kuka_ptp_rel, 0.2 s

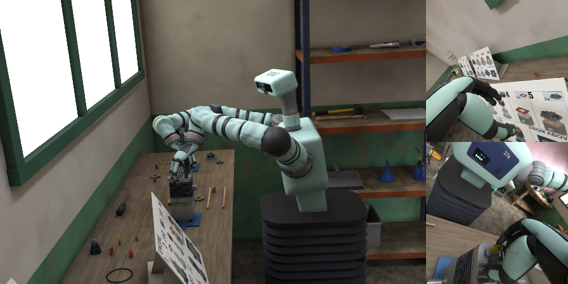R joints 110 33 -84 63 -74 114 48, 479 -6 221, 0 1 -100, -84 55 1, 10, tips 15 25 91, 14 58 93, 6 37 63. L joints 151 96 -120 115 -141 121 -123, 448 397 332, 9 2 -100, -49 -87 -6, 44, tips 13 -10 105, 18 -67 105, 4 -68 105. Torso joints 227. Base. Camera 226 1893 886, 7 -96 -28, -100 -5 -7

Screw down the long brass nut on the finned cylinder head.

R: PTP_REL {A1 0.53, A2 -0.06, A3 -0.57, A4 -0.19, A5 -0.47, A6 2.10, A7 -3.53}
R: GRIP(15.6)
R: SET_index({index_x 2.0, index_y -4.3, index_z -0.3})
L: PTP_REL {A1 0.61, A2 -0.23, A3 0.06, A4 0.61, A5 -0.24, A6 0.96, A7 0.06}
L: GRIP(44.5)
SET_base({forward 0.4, left 0.1, turn_left 0.05})
